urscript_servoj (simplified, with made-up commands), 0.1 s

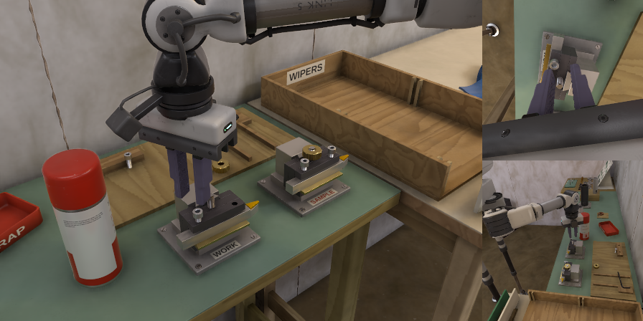R joints 69 108 -86 116 -73 85 124, 667 -63 908, 1 0 -100, 97 24 1, 21. Torso joints 556. Base. Camera 291 246 1267, 57 -61 -55, -74 -67 -2
servoj([1.1967, 1.8811, -1.5063, 2.0274, -1.2667, 1.4859, 2.1562])
rq_move(206)
set_torso([0.556])
set_base([0.000, 0.000, 0.0000])

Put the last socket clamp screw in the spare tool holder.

servoj([1.1354, 1.8386, -1.5072, 1.9101, -1.3021, 1.5350, 1.7744])
rq_move(192)
